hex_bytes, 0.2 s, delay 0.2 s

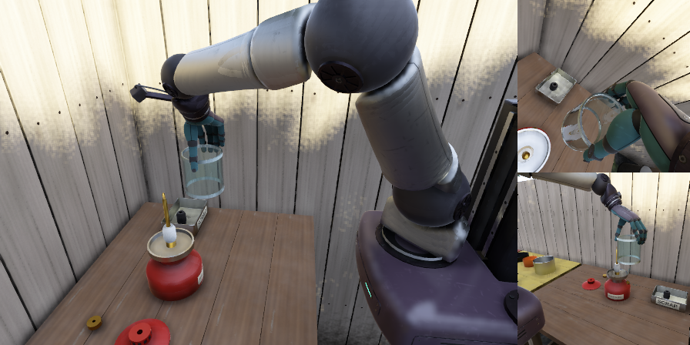R -136 312 686, 0 100 1, 9 -1 100, 95, tips 15 -11 123, 21 98 125, 4 98 125, -12 93 122, -28 95 107. Base. Camera 1457, 0 46 89, 100 -1 0

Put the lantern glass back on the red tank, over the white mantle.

9536B37487F87FC7642B7800800800800800800800800800800800800800800800800800800
